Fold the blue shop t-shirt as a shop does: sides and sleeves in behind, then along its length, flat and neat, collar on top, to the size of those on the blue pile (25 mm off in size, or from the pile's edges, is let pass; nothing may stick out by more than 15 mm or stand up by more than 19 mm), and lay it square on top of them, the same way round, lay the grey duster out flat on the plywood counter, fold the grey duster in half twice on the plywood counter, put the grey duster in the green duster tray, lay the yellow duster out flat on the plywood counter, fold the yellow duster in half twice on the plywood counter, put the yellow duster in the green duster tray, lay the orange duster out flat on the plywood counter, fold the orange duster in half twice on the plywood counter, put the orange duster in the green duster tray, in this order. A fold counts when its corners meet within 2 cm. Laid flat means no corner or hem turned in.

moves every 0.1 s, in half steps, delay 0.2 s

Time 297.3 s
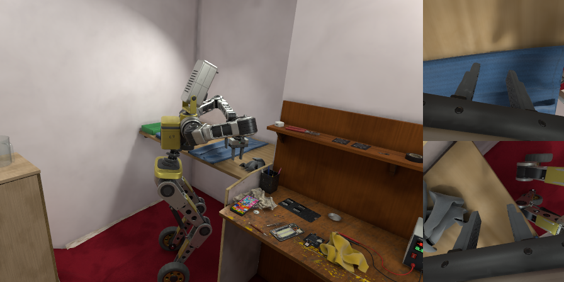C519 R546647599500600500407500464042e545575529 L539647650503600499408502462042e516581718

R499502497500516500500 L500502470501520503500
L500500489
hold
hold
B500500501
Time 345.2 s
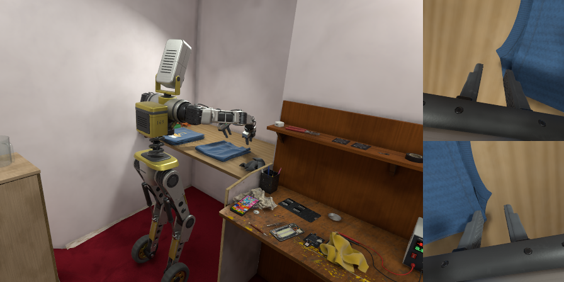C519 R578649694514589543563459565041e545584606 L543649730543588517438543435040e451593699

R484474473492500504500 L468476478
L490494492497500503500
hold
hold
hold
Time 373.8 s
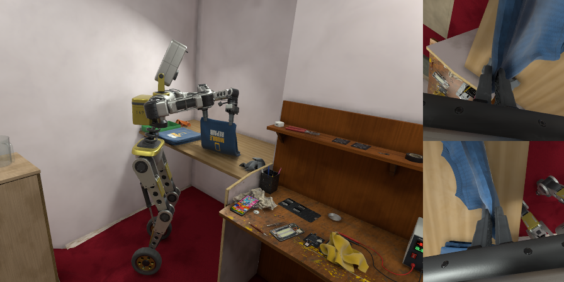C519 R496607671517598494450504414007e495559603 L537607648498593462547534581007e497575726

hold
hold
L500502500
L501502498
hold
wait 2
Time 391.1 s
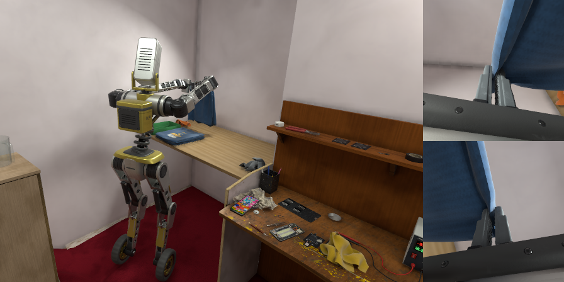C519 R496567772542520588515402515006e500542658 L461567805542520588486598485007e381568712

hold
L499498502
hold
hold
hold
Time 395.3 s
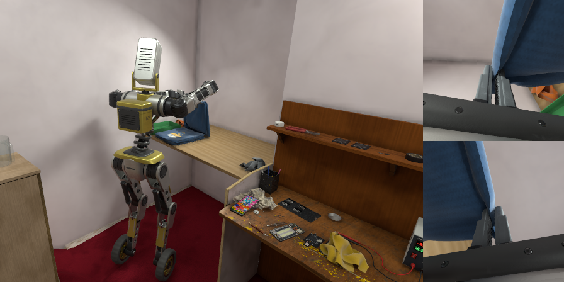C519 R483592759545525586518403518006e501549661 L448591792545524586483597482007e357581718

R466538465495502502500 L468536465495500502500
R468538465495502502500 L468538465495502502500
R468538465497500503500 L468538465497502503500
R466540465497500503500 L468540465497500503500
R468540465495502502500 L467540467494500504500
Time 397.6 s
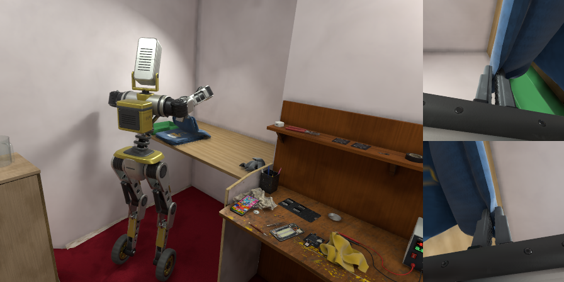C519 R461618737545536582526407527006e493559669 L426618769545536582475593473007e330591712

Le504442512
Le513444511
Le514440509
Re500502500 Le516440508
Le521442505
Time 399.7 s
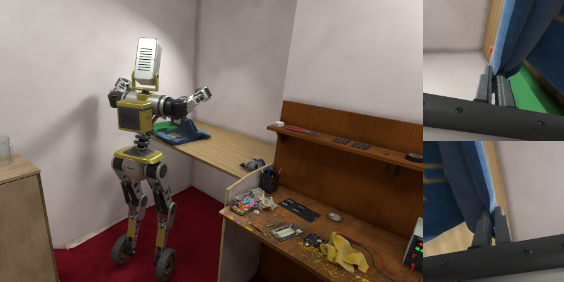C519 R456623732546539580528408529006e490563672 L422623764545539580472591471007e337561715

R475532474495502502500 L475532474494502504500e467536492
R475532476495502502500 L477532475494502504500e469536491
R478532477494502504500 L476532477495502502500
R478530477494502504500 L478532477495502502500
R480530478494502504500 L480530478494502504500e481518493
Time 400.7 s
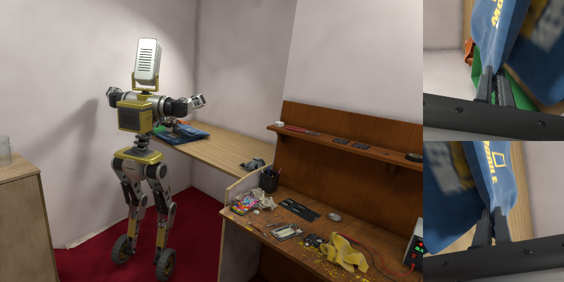C519 R444639719546549574535413536006e481575676 L410639752546549574466587464007e322577711

L500500500
R500500500
hold
R499504497 L499502497499500502500
R491512490 L493512491
R484520484497500501500 L486520486497502501500
R483522483 L483524483
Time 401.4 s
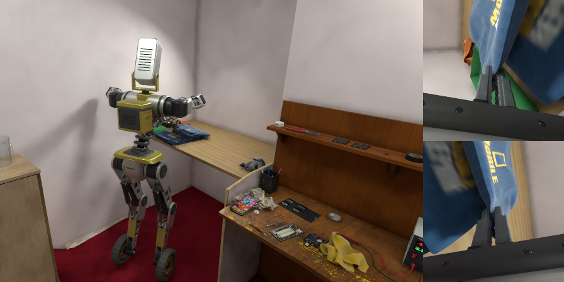C519 R444640719545549574535413536006e481576676 L409640751545549574465586464007e322577711

R484522484497502501500 L486522485497502501500
R486520485497502503500 L486520485497500503500
R488520485495502502500 L486518486497500503500
R488518487 L488518487
R488516487497500501500 L489518488497500501500
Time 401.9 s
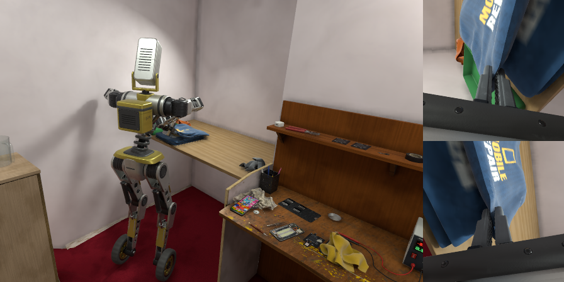C519 R440646715545552573537415538006e477581677 L405646747545552573463585462007e319579710

R489514488497500503500e489506502 L489516488497500503500e486514491
R491514488 L491514490497500503500e486516491
R491514490497500503500 L491514490
R492512493 L493510491497500501500
R495506496
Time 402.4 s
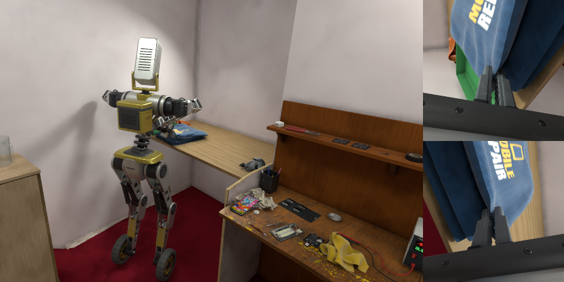C519 R437650712545554571538416539006e475584677 L402650744544554571462583460007e316583708

hold
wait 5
R497502497499500502500 L497502497
R494504494 L494504494499500502500
R493504491497500501500 L492506493497500503500
R493504491497500503500 L492506493497500503500
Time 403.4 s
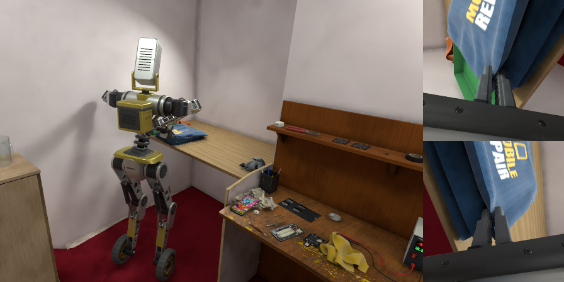C519 R436651711544555571539417540006e474585677 L402651743544555571461583460007e316583707

R493504491497500503500 L494504494
R493506491 L494504494497500501500
R494504494497500501500 L495502496497500501500
hold
hold
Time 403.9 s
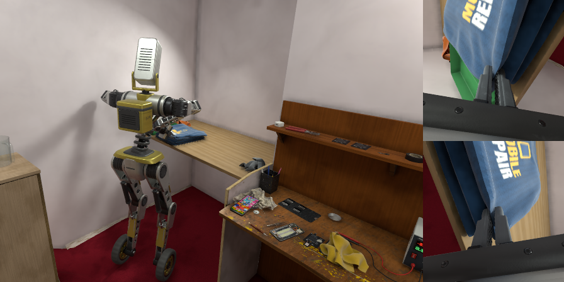C519 R434653708543557570541419542006e473586677 L400652741543557570460581458007e315583707

hold
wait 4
R503494503500500500507 L503496503500500500507
R506490506500500500521 L506490506500500500521
R506490506 L506490506
R501492503 L503492503
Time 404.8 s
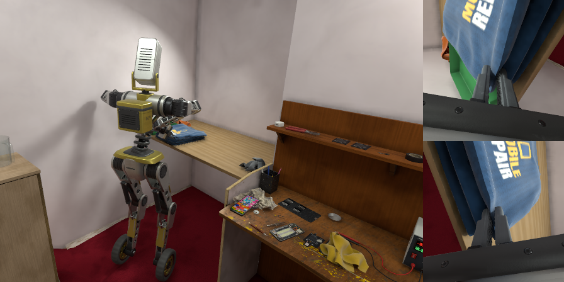C519 R434652709543558569541419542021e473586677 L400652742543558569460581458026e314583707

R497496497497500503500 L497496497497500503500
R493498491496500505503 L493498491494500506503
R486500486494500506500 L486500485494500506500
R481502481494500506500 L481502481494500506500
R478502477494500506500 L478502477494500506500
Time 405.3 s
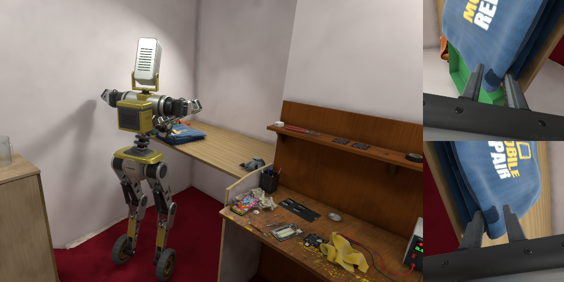C519 R434651708541561568543421544030e475585677 L400650741541561568457579455031e315581707

R480502478494500506503 L480502478494500506503
R484502484494500506500 L484502484494500506500
R489500490493500508500 L489500490493500508500
R494498494490500509500 L494496494490500509500e496492499
R499492497487500512500e525484496 L499492497487500512500e501496503
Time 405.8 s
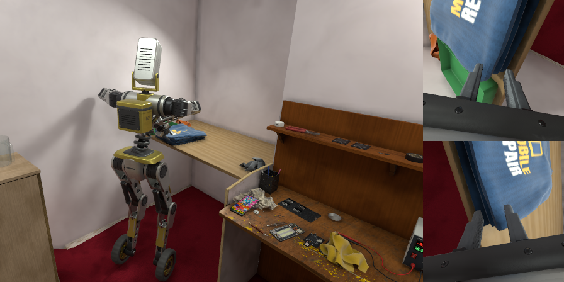C519 R429651703537567564548427549033e474587677 L394651736538567564453573451034e311579705

R502484501485500514500 L501484503485500514500
R501476503485500514500 L503478503484500516500
R501472503485500514500 L501472503484500516500
R503466503484500516500 L501466503485500514500
R505462504484500516500 L503462503485500514500
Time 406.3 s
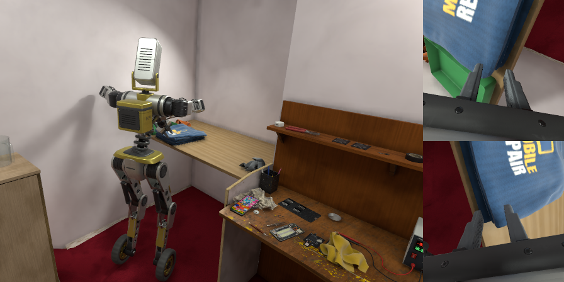C519 R428647703529579554556440557033e480583676 L394647736528579554444560442034e312574706

R505462504487500512500 L505462504486500514500
R501476503493498508500 L506476502491500507500
hold
R500500500500500500500
hold
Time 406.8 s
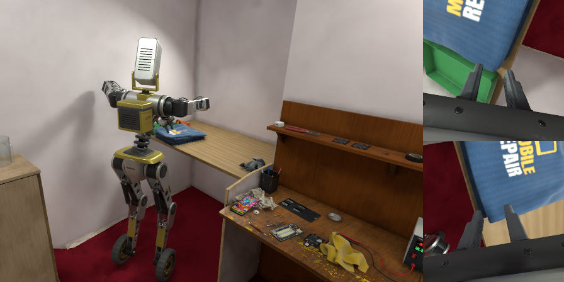C519 R429639703519587546561453564033e489579673 L395639736520587545439547437034e316566708

hold
hold
R500502500
hold
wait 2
B504500495
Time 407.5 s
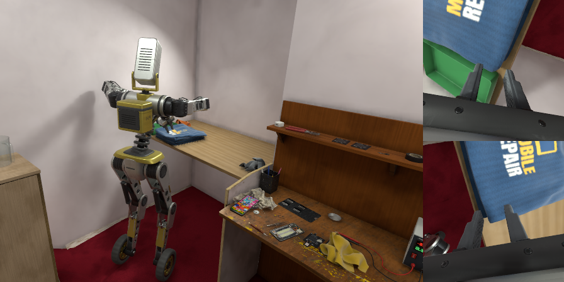C519 R429639703519587546561453564033e489579673 L395639736520587545439547437034e316566708

B516500483
L502502501 B531499466
L505504504 B545498450
R505504504 L505504504499500502500 B553497441
B554497440
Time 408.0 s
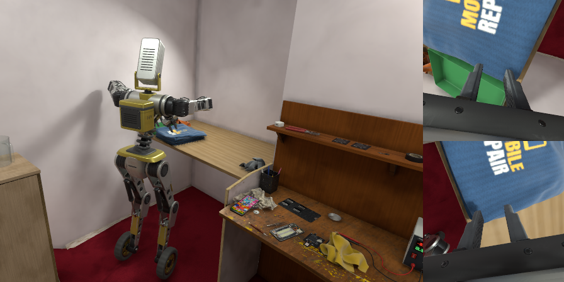C519 R438639709523587544565453559033e494579674 L407639745523587544435548441034e324566718

B549498445
R499498497500502500500 B538498457
B524499473
R497498497500500500500
R494498498 L494496498
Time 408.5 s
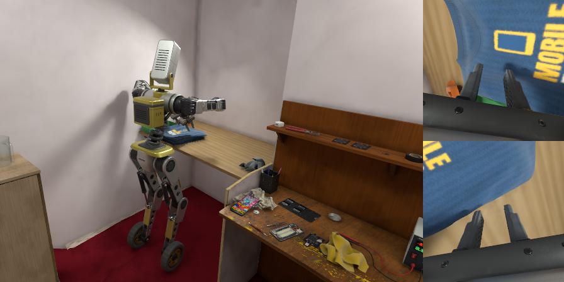C519 R468640723531587539576453545033e517579678 L444639764531587538424547455034e359566756

hold
hold
hold
hold
hold
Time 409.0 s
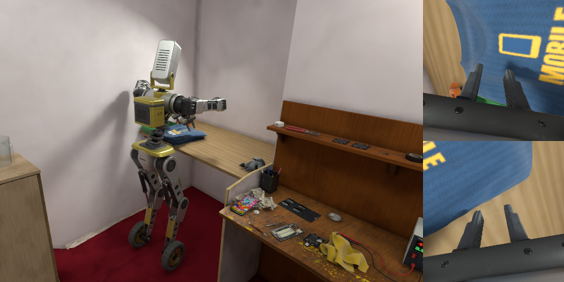C519 R469639723531587538576453544033e518579678 L445639764531587538424547455034e362566758

R513502507492496504506 L490502518494496504506
R526504511483494507511 L479504535490492511511
R531504513478494507500 L476504544486490514500
R531502515478492507505 L474504544486490514505
R531502515481492506500 L475502542489490513500
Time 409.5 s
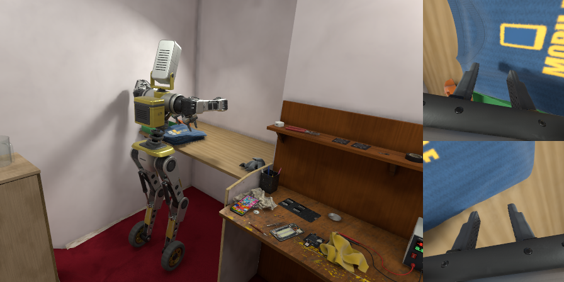C519 R472640725527591532576459550044e521579676 L442640769525590535423540450045e361565758

R531504513481492506505 L475502542489490513505
R531504513478494507500 L475504542486490514500
R531504513478494507505 L476506543486490514505
R529504513480492508500 L476506543488490515500
R529504513481492506505 L474504544489490513505e518498504
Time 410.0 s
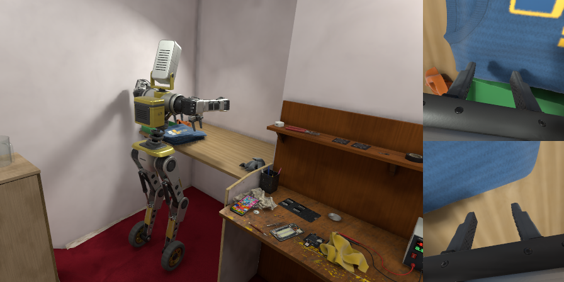C519 R481641729519597515575476562060e524578673 L435640781510596525424524439060e362564758

R531504515481494506500 L474504544489490513500e524494504
R529504514478494507505 L474504544488490515505e526500505
R529504513478492507500 L475502542488490515500e526506505
R528502512481492506500 L476504538487492512500
R517502506 L485504524
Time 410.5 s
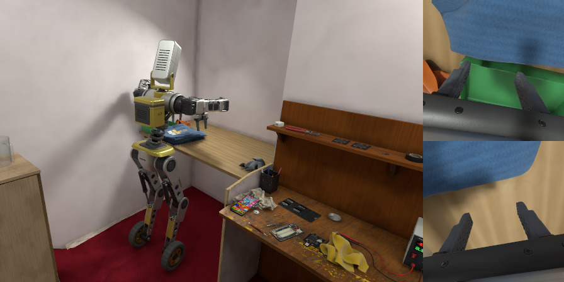C519 R489642732512599497571494570069e522579674 L429642793495599514428506431070e367564759

L495500509499498502500
R502500501500500500500 L500498500
hold
hold
hold
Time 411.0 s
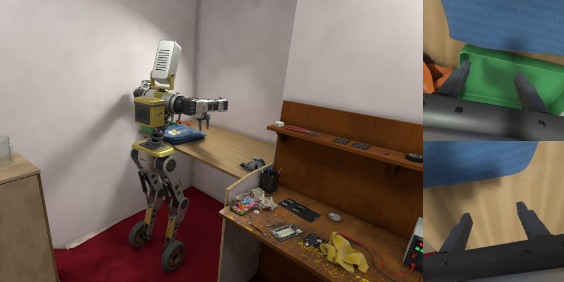C519 R492642734510599490569500572069e521579676 L426642797490599510431500428070e371565760

hold
R498500499
L500498500
hold
hold
hold
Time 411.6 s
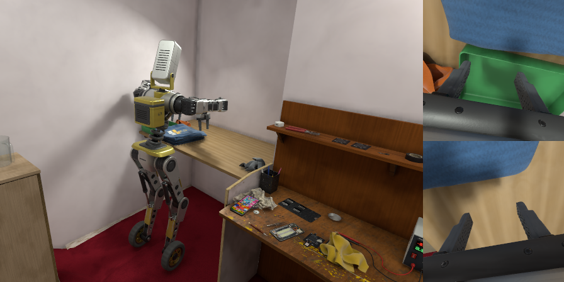C519 R492642734510599490569500572069e521579676 L426642797490599510430500428070e371565760

R502520505 L503516503
R505542510 L506532506
R504548512 L509538510
R502542513 L507532509
R500532513 L505526504
R496524511 L504520501
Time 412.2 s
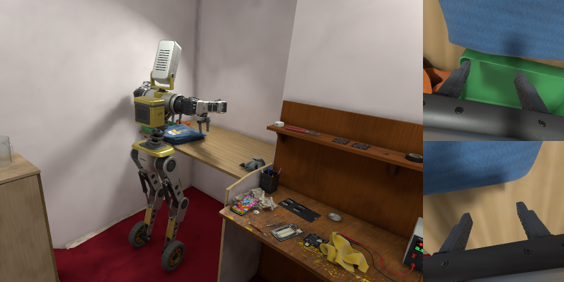C519 R493650736510599490569501572069e518584677 L428648799490599510431500428070e374569760

R492518510 L505516498
R490512509 L508512494
R488508509 L510508491
R490506511 L510508491
R490506511 L510508491
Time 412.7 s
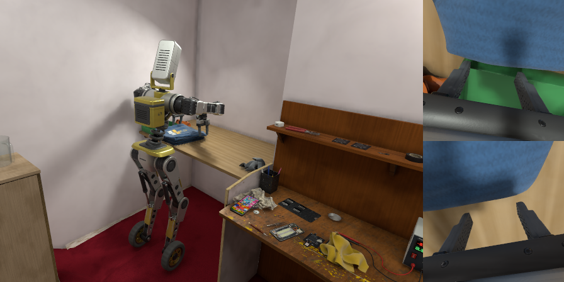C519 R491655738510599490569500572069e515587679 L429653799490599510431500428070e376571761

R490504509e488494511 L507506492
R491502507 L506506494
R491500507 L506506494
R491502507 L506504494
R491502507 L506504494e506496500
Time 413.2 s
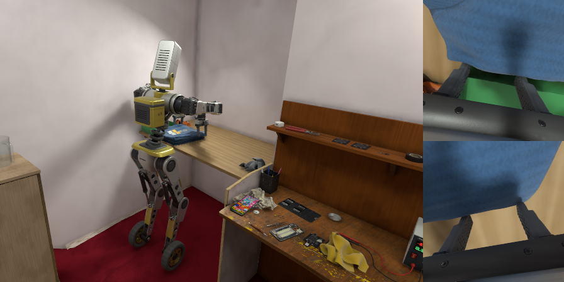C519 R489657741510599490569500572069e512587682 L431654796490599510430500428070e377572761

R491500507 L506504494e508496501
R493498508 L506504494e508500501
R493496508 L506502494e506498500
R493494508 L506500494e506498500
L506500496e506498500
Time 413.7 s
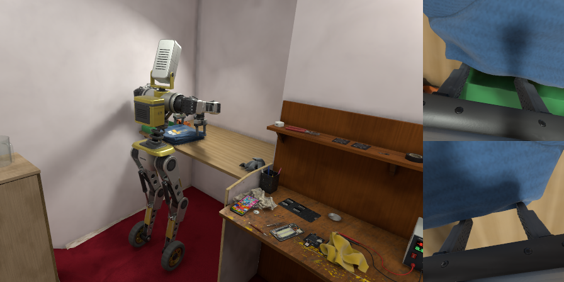C519 R486657743510599490569500572069e509587684 L433655795490599510431500428069e379571761

Le502502501
L500500500
hold
hold
hold
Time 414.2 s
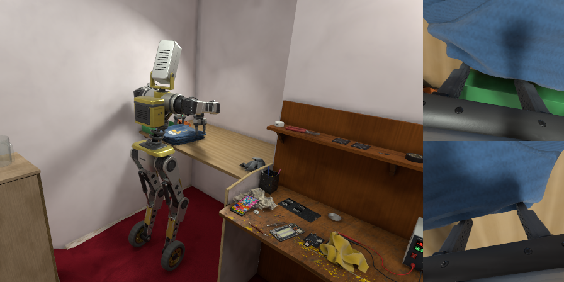C519 R486656744510599490569500572069e508586684 L434655794490599510430500428070e380571761

R503498497 L494500506
R509500493 L488498511
R512500489 L487496512
R513500488 L490492511
R513494488 L490488511
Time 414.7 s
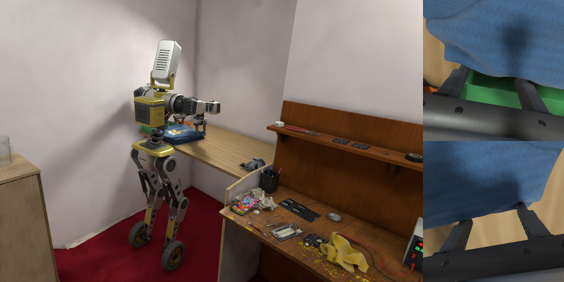C519 R487656743510599490569500572069e510586683 L432655795490599510431500428070e378571761

R513488488 L490484511
R516482484 L488480511
R519478481 L488476511
R524470479 L487472512
R528464476 L483468517
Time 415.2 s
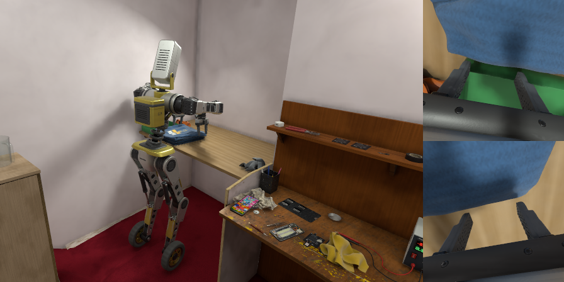C519 R490654739510599490569500572069e514585680 L430652798490599510430500428070e376570761

R532456469 L477464522
R533454467 L477464522
R523470478 L485476514
hold
R500500500
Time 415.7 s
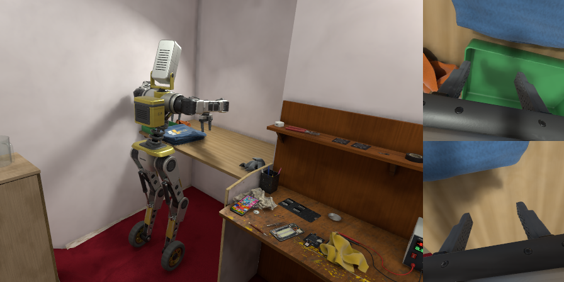C519 R498643732510599491569500572069e524580673 L425643803490599510430500428070e372567760

hold
R497504501500500500506 L501502496500500500506
R490520505503500503500 L504514489496500499500
R480538510506500506512 L506528483495500496506
R474544512507500509500 L509532480496500494500
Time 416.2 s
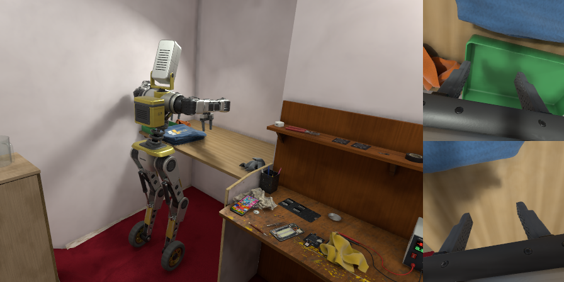C519 R498642731510599491569500572069e524579672 L424642803490599510430500428076e371567760

R475540510509500510506 L509530482496500494506
R479534512510500508500 L510526484494500494500e504508501
R483530513508500507500e499512497 L510522484494500494500
R485526514504500506500 L510516489
R485520514 L510514491
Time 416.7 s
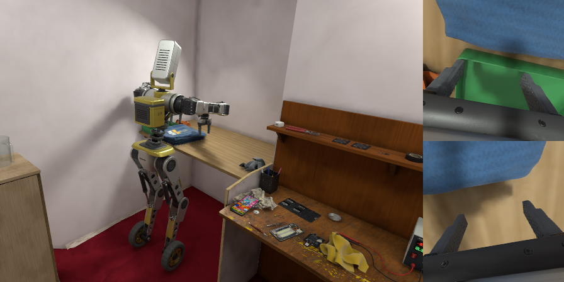C519 R493652734502600498569500572087e523586672 L426650798495600505431500428088e371570760

R485516512 L510512491
R487512512 L509510493
R488506511 L507508492
R490498511 L507506492
R490494509 L507506492
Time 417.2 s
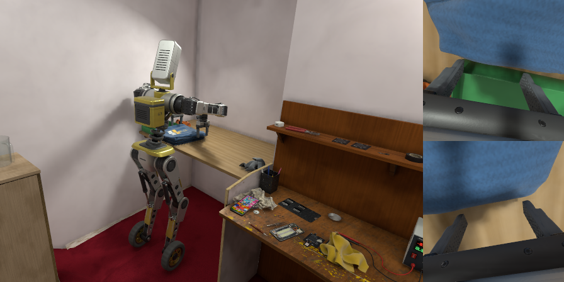C519 R489658738500600499569500572087e520589675 L429653796496600504430500428088e373571761

R490494509 L508504494
R490496509 L508504494
R490494509 L506504494
R490494509 L506502494
R490496509 L506502494
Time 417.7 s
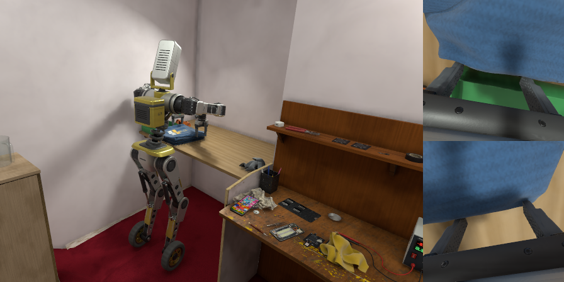C519 R486657740500600500569500572087e517588677 L431655794496600504431500428088e374572761

R488498511 L506502494
R488498511 L506502494
R490498509 L506500496
R490498509 L504500495
R488500511 L504500495
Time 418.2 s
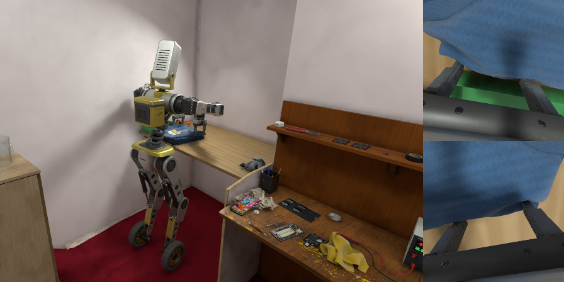C519 R483656743500600499569500572087e514588680 L433655792496600504430500428088e375572761

R488500509 L504500495
R491500507 L506500496
R493500508 L506500496
R491500507 L503502497
R491500507 L503502497
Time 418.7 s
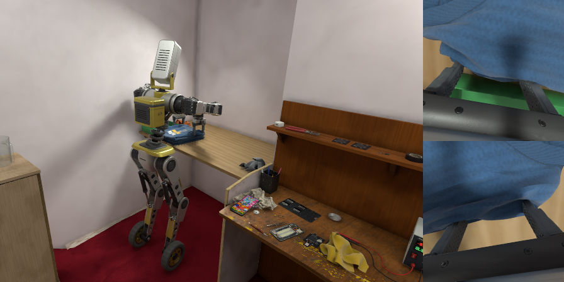C519 R481655745500600500569500572087e511588682 L434655791496600504430500428088e375572761

hold
R499502502
hold
hold
hold
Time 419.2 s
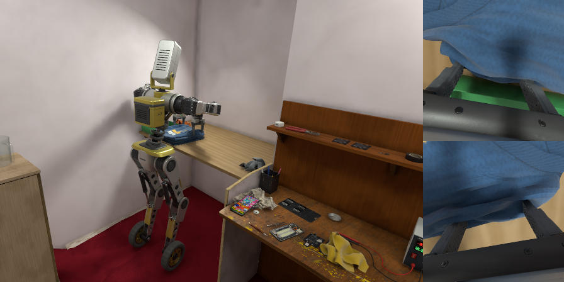C519 R479655747500600500569500572087e510588683 L434655790496600504430500428088e376572761

hold
R500498500 L499498502
R503494499 L497494501
R503490497 L494490504
R506486494 L494488506
R512482489 L490484509
R516478484 L487480512
R523474476 L483478517
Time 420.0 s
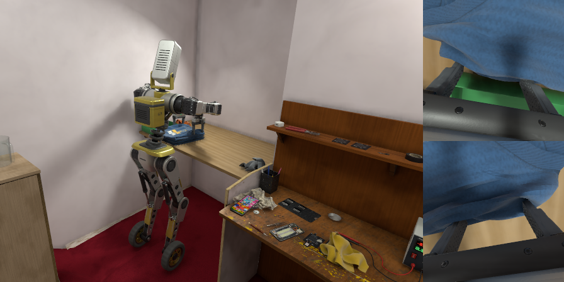C519 R480653746500600500569500572087e511588682 L434654791496600504430500428088e375572761

R532472471e540480472 L480474520
R538470465e543474469 L475468523
R544466458500500500500 L472464526
R552464450 L468462529e482482496
R556464450 L468462531e486484497
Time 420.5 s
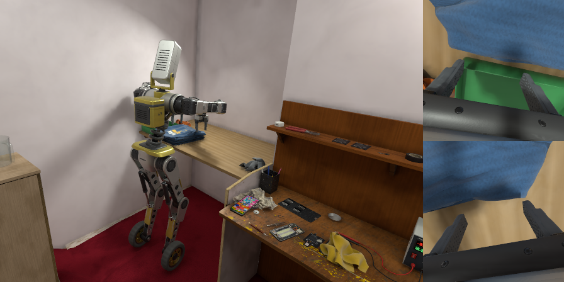C519 R487646739500600500569500572087e520583676 L429647796496600504430500428088e371569760

R537478467 L478474520e489488496
hold
hold
hold
R501500503500514506497 L512500489497500497496
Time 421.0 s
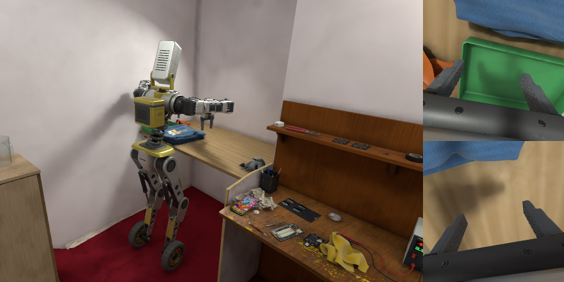C519 R497639730500600500569500572087e530579665 L422639802496600504430500428088e367566759

R504502508499528515493 L524502479494500494492
R507502511498534518500 L528502474494500494500
R505502510498534518497 L528502476494500494495
R503504510498534516500 L528502476492500493500
R502504511498534516497 L528502474492500493496
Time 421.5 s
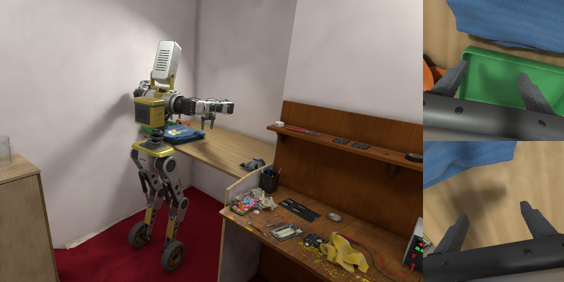C519 R498640731491600500580507559080e530581665 L426640798500600500431500428080e368566760

R500504511500534517500 L528502474493500491500
R500504511500534517496 L528502476493500491496
R500504511498534518500 L528502476494500494500
R500506513498534518497e503510491 L528502474494500494496
R498508512500534517500e506506489 L528502474493500491500
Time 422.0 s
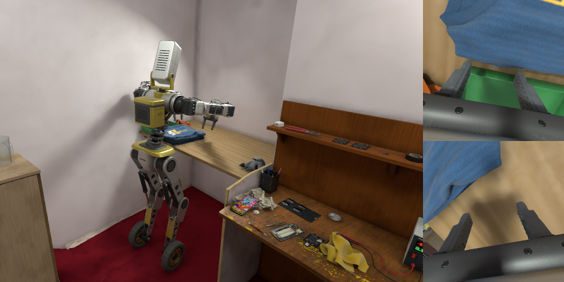C519 R498641734476597505593521531070e531585662 L434640791507600493431500428067e369568760

R498508512498532516496e505512487 L526500475493500491496
R496508511498532516500 L526502475492500493500
R496506511498534516497 L528502474492500493495
R496508511500534517500 L528502474494500494500e510502501
R494508511500534519496 L528500476494500494496e510500501
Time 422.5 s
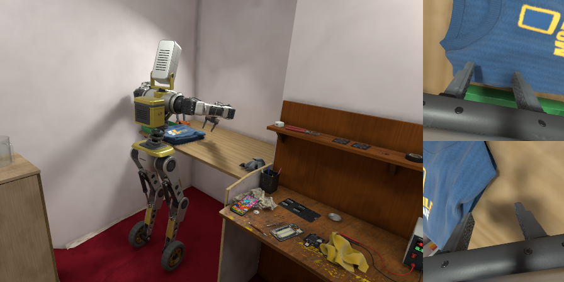C519 R498642737463592513593537501063e532588660 L441641784514598487431500428059e371569760

R494508511500534519500 L528500476493500491500e508500501
R494510511498532516497 L528502476493500491496e508502501
R492510510498532516500 L528502476494500494500e508506501
R492508510500534517496 L528500474494500494496
R493512508500534517500 L526502473493500491500
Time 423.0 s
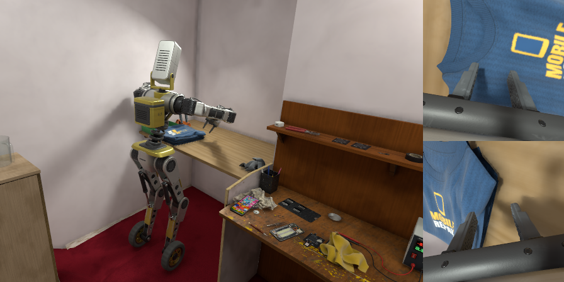C519 R496645740454585525581552472053e534594655 L449641777520596480430500428046e373570760

R493512508498532516500 L526502473493500491496
R490512509500522511500 L528502476494500494500
R490514511501512504500 L528502476494500494495
R488518511501506503500 L528502476492500493500
R487520512501506503500 L528500476493500491496
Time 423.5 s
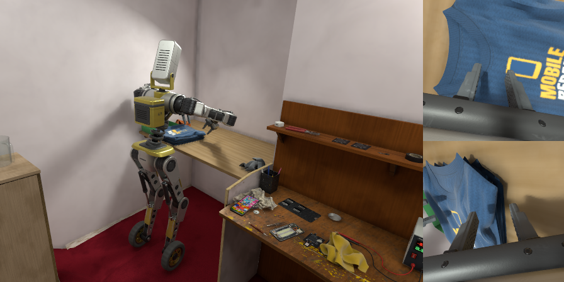C519 R494648743452579539562562451049e534598651 L456641770527593474430500428038e376572761

R487522512502506501500 L528502476493500491500
R485524514502508501500 L528502474492500493496
R485526514502508501500 L528502476494500494500e513504500
R487524512501506503500 L525502477494500494500e511502500
R491514507 L516500484
